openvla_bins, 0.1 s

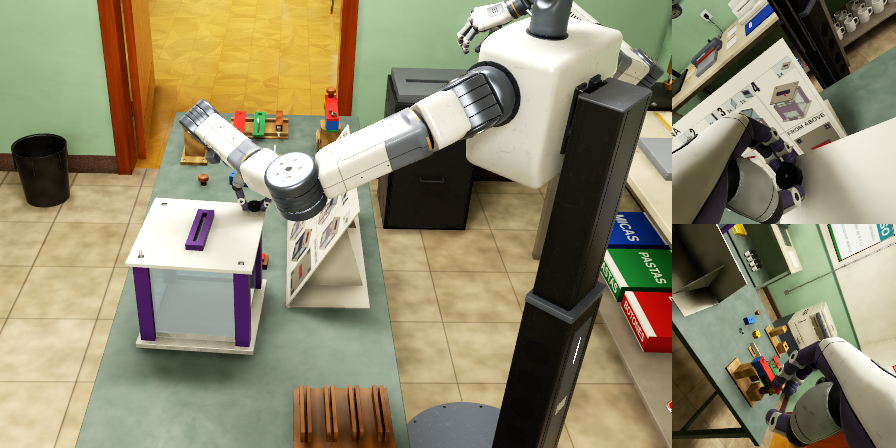R 363 -469 2055, -29 55 78, -94 -1 -34, 22, tips 15 28 124, 24 65 125, 6 66 125, -10 41 66, -21 39 59. L -178 -44 1693, -4 84 54, -98 5 -17, 21, tips 17 -27 124, 24 -64 125, 5 -62 125, -10 -43 56, -22 -42 51. Base. Camera 1134, 5 -84 -54

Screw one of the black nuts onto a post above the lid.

128 128 128 128 128 128 59 128 128 128 128 128 128 128 128 128 128 128 128 128 128 128 128 128 128 128 129 128 18 129 134 130 129 125 129 128 126 129 128 128 128 128 128 128 128 128 128
